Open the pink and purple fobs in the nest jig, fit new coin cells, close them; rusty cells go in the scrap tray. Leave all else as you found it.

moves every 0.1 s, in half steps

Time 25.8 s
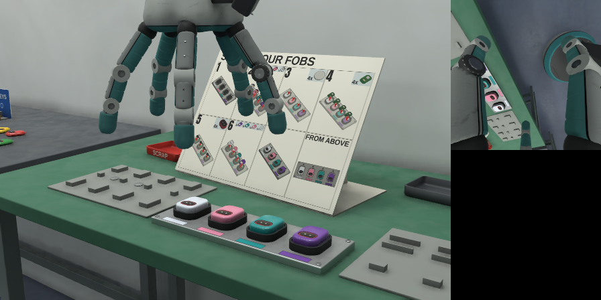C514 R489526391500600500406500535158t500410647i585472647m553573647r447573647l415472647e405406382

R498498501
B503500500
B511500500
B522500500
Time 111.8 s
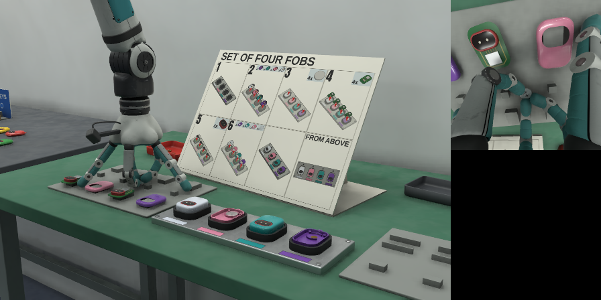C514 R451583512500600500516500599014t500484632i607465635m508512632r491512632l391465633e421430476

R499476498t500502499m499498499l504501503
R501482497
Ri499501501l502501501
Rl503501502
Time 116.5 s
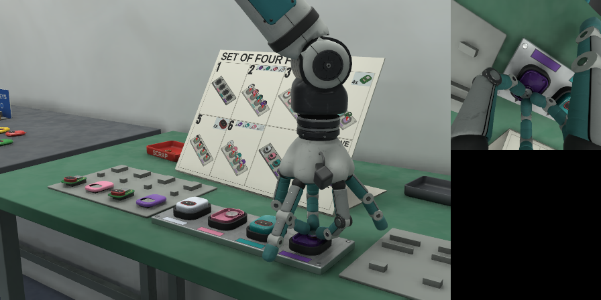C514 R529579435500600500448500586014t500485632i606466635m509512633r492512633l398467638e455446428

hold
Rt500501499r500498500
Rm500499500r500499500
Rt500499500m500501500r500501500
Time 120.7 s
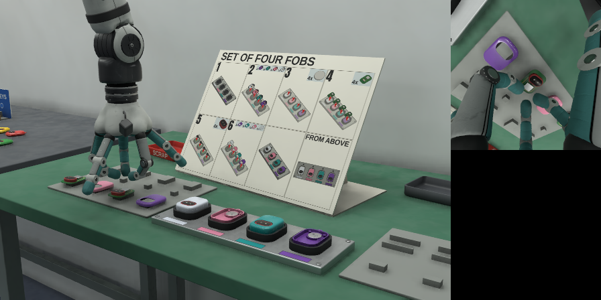C514 R448576495500600499423500564021t500482632i613464629m511515633r489515633l388463629e420420466

R495522504
R499512498
hold
R499498498
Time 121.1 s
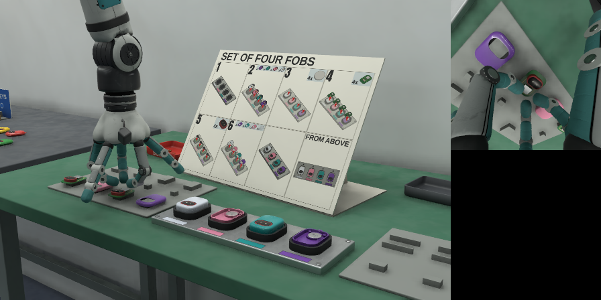C514 R447579495500600499423500564021t500482632i613464629m511515633r489515633l388463629e421422468

hold
R500500500
R500506500502498499500
R498512501502496499500
R497512499
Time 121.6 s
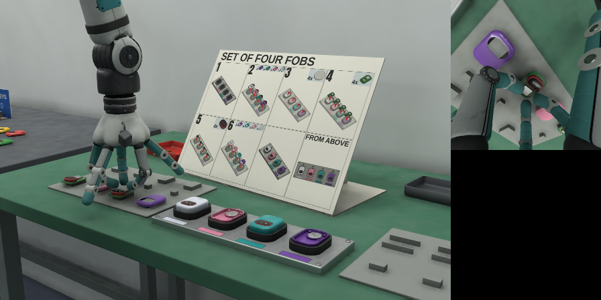C514 R447581496500600500422500563021t500482632i613464629m511515633r489515633l388463629e421423469

R499510498
hold
hold
hold
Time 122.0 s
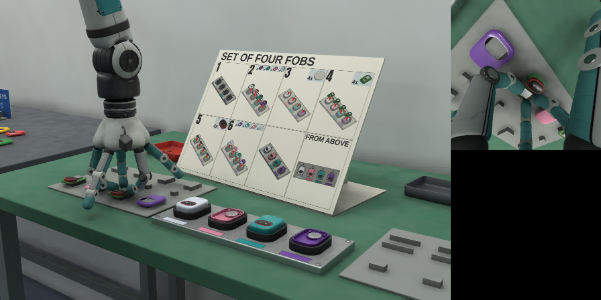C514 R447582496500600500422500563021t500482632i613464629m511515633r489515633l388463629e422424469

hold
hold
R499500498
R501500497
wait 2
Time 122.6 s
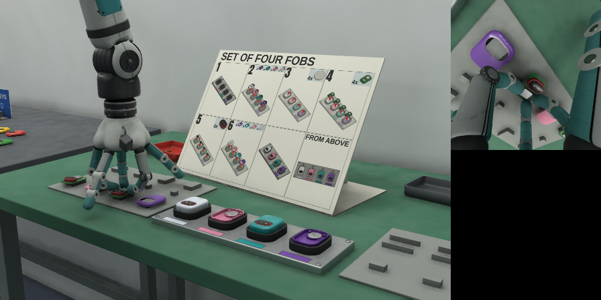C514 R448582496500600500422500563021t500482632i613464629m511515632r489515633l388463629e422424469

Rm499500500
hold
Rt500502500m498498500r501497500
Rt500504500m497496500r503496500
R499498498t500504500r503496500
R499492498t500504500m497496500r503496500
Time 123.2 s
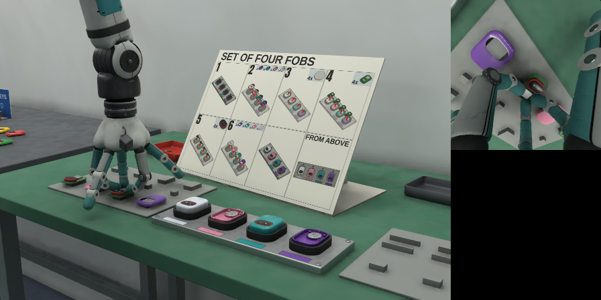C514 R448582496500600500422500563015t500485632i613464629m509513632r491512633l388463629e422424469

R499486498t500500499m500499499r500500499
R499478498t500502498i497501502m498497497r501499498l503501503
R499476498t500503497i494502505r501498497l506502505
Rt500504498i494502505r502498499l506502505
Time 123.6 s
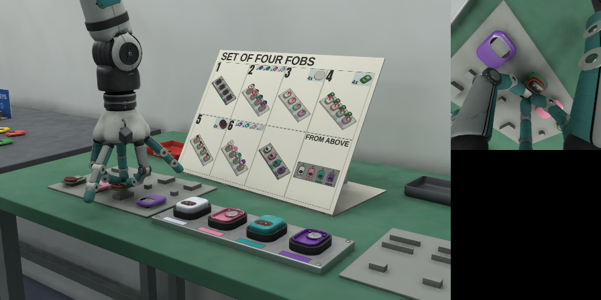C514 R448578496500600500422500563013t500485632i610465632m509512633r492511632l390464632e420421467

Ri494502505l506502505
Ri494502505l506502505
R499498498i494502504l506502504
Ri494502504m498496497l506502504
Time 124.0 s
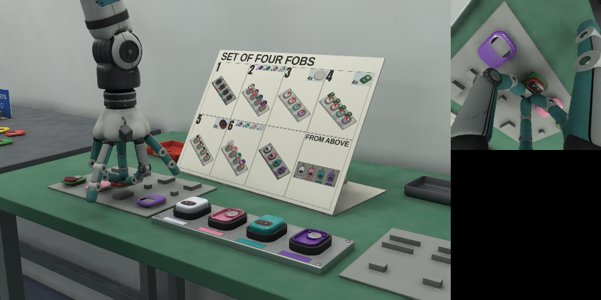C514 R448578496500600500422500563013t500485633i603467638m509512633r492512633l398467638e420421467

R501490497i493502504l506502504
R505478494i493502504l507502504
R523470480500502500500
R547472464499504498500
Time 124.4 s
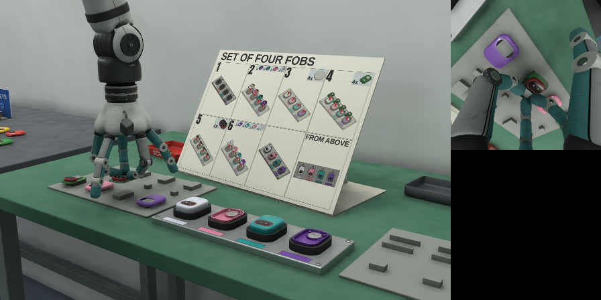C514 R449575495500600500422500563013t500485633i595469642m509512633r492512633l404469642e420418464

R570480449501506496500
R582490440501506496500
R586496435499506496500
R588498432498506494500
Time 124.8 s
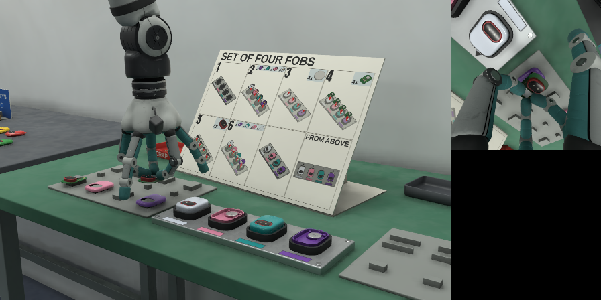C514 R467572482502600500425502566013t500485633i594470643m509512633r492512633l406469643e427418456

R588498434498506494500
R588498434498506494500
R586500435498506494500
R583500436500508494500
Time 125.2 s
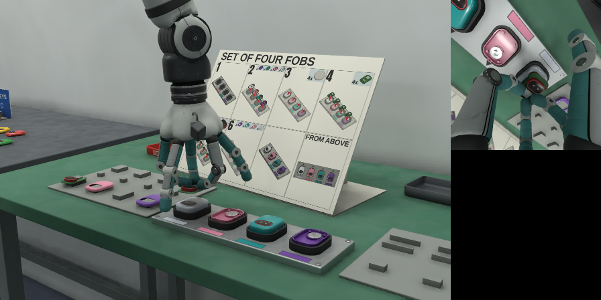C514 R486572468506600499428505570013t500485633i594470643m509512633r492512633l406469643e435421447

R571506446500506494500
R556512457498504494500
R533518473
R513520489
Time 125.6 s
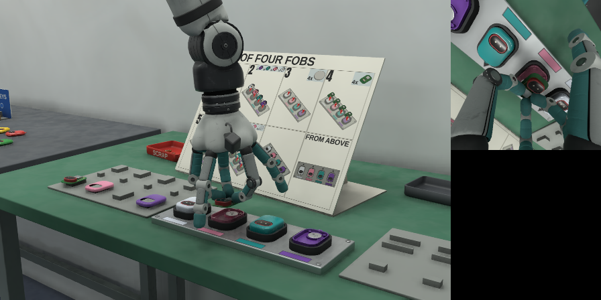C514 R499574458509600499431507572013t500485633i594470643m509512633r492512633l406469643e441426442

R501514497
R497504499
hold
hold
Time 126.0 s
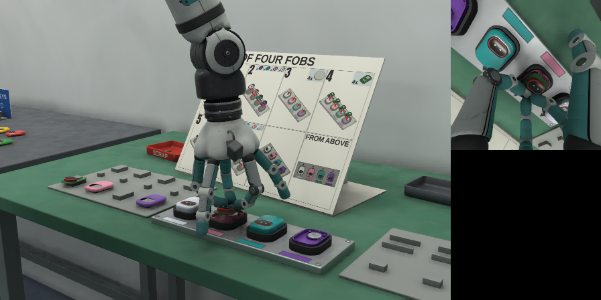C514 R499577458509600499431507572013t500485633i594470643m509512633r492512633l406469643e442428442

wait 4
R496498501
hold
hold
R499502496501502497500
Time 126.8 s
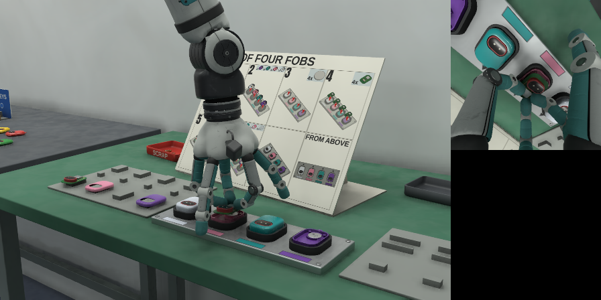C514 R499577458509600499431507572013t500485633i594470643m509512633r492512633l406469643e442428442

R497508497
R497508497t500504496r501498499
R497504499
R496500501
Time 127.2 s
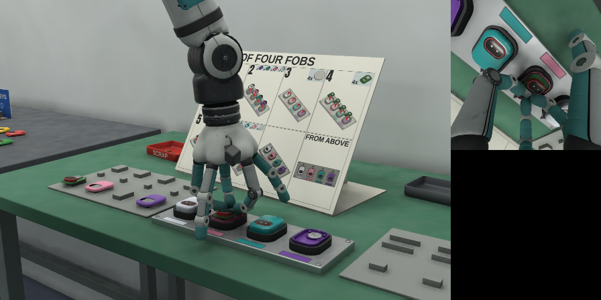C514 R499578458510599499432508573013t500485632i594470643m509512633r491512633l406469643e443429442

R494498502502500499500
R496500499506500506500
R499502496511500513500
R499502498507500510500
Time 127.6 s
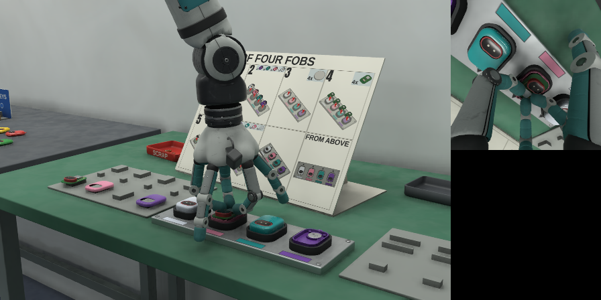C514 R499579458507600502432503573013t500485632i594470643m509512633r491511633l406469643e444430441

R500500500503500503500
hold
R497500499
Rt500503498m498497498r501499499
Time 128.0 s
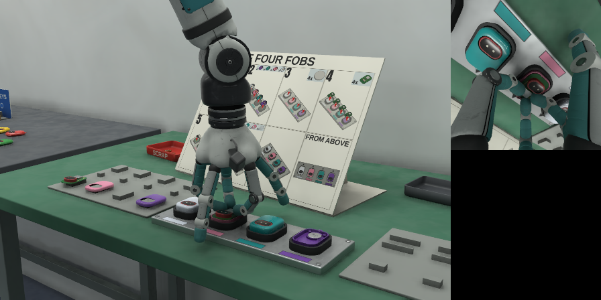C514 R499579458504600504431499573013t500485632i594470643m509512633r491511633l406469643e444430440

Rt500501500m499499500
Rt500499500m500501500r500501500
Rm501501500
Rt500499500r499501500
Rt500498500m502502500r499502500
Rt500498500m502503501r498502500
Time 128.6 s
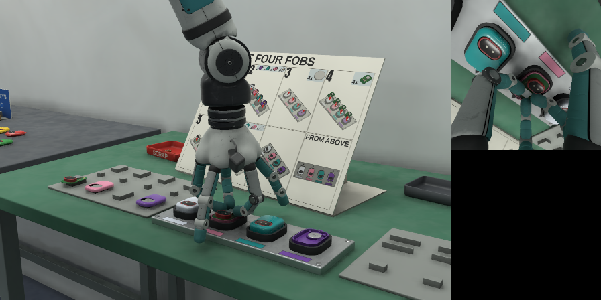C514 R499579458504600504432499573015t500484632i594470643m509512632r491512633l406469643e444430440

Rm502503501
Rm502503501
R497492499m502503501
R497488499
R497482499i505498497m501501501r499501500l495498497
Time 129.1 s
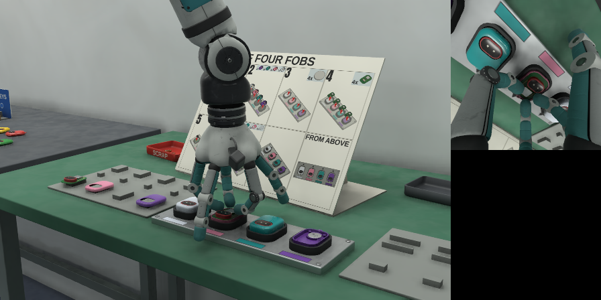C514 R499578458504600504431499573020t500482632i594470643m511516633r489514633l406469643e444429440

R498480501i511496493m500499500l489497493
R500486500i514495490m499499500r500501500l488496492
R497494499i512496491l489497492
Rt500499500i508498494l492497493
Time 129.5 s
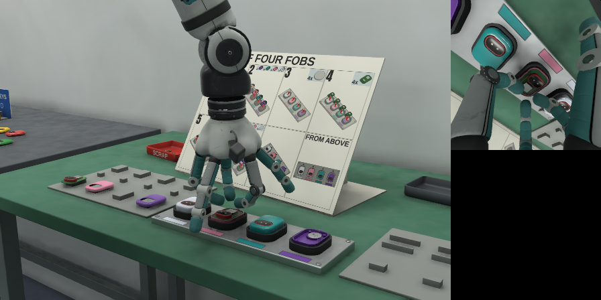C514 R499576458504600504431499573021t500482632i607465634m511515633r489515633l394466635e443428440

Ri505499496l494498495
R497496499l496499496
R494488502i502499498l497499498
R486480509
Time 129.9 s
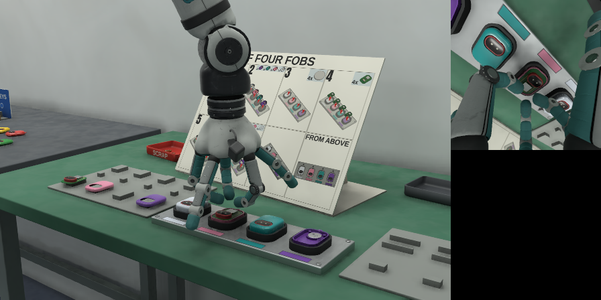C514 R498575459504600504432499573021t500481632i612464630m511515633r489515633l388464629e442427440

R464478524500498500500
R442482542
R425490555499498503500
R415496563499496503500
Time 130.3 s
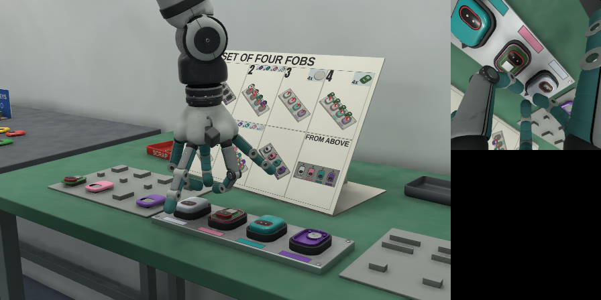C514 R487571467503600504431499572021t500481632i613463629m511515633r489515633l387463629e436422445

R409498564498496501500
R409498564498496501500
R411498564
R411498564501496502500
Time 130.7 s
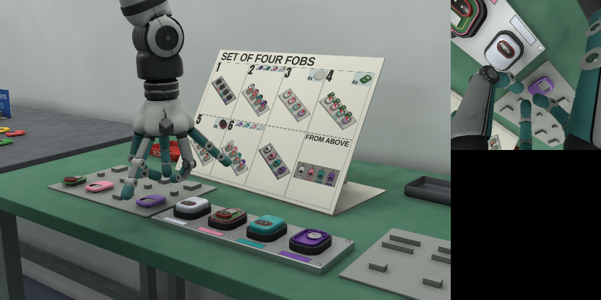C514 R470571479503600502429500570021t500481632i613463629m511515633r489515633l387463629e427418454

R411498562
R411498564499496503500
R409498564
R409498564501496502500
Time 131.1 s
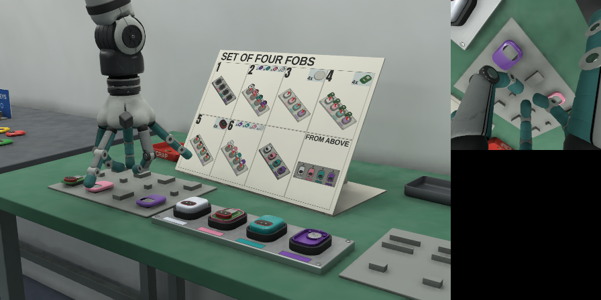C514 R451571493502600501427501568021t500481632i613463629m511515633r489515633l387463629e417416464

R411500562501496502500
R413500563499496504500
R415504563
R418508560501496502500
